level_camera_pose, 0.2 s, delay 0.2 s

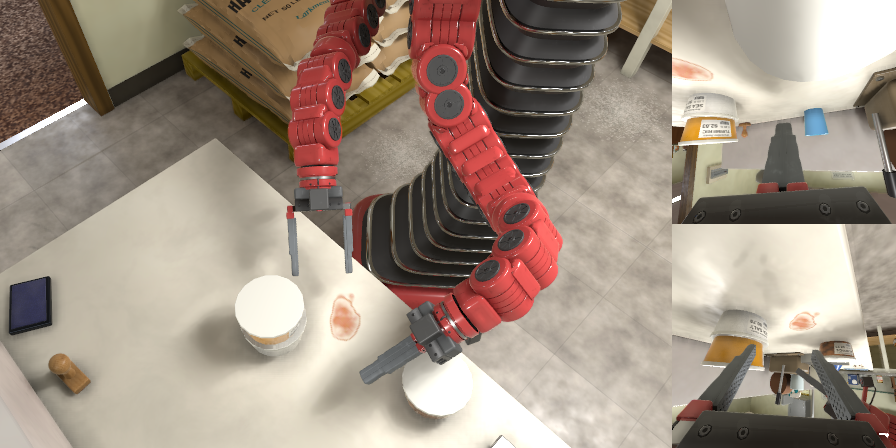R -19 856 508, 5 58 -81, 100 0 7, 80. L 56 840 313, -78 52 -34, 40 0 -92, 0. Camera 936, 1 82 57, 100 -1 0
R495714377505558419600500507080 L514710328422552466540500408000

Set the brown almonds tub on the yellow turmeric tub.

R511714370515557419598500518080 L543713321434552445564500423000
